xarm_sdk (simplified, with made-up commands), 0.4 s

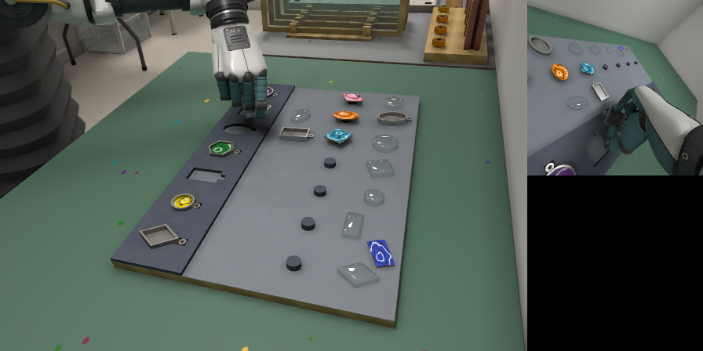R 507 -296 38, 0 0 -100, 3 -100 0, 20, tips 17 23 107, 17 70 108, 6 45 65, -10 42 57, -22 41 52. Base. Camera 414 -938 380, 12 80 -59, 98 -20 -8
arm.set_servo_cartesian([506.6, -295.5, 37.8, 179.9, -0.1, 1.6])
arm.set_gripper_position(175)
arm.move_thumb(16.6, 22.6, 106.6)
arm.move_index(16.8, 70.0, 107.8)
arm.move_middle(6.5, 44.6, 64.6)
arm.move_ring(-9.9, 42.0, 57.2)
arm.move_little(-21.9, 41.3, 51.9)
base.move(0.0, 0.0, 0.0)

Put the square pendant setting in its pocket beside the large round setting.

arm.set_servo_cartesian([505.7, -264.6, 37.8, 179.9, -0.1, -16.9])
arm.set_gripper_position(39)
arm.move_thumb(16.5, 25.3, 105.1)
arm.move_index(16.9, 66.3, 106.1)
arm.move_middle(6.5, 44.7, 64.6)
arm.move_ring(-9.9, 42.2, 57.1)
arm.move_little(-21.5, 41.3, 51.8)
base.move(-0.1, 0.0, 0.0)
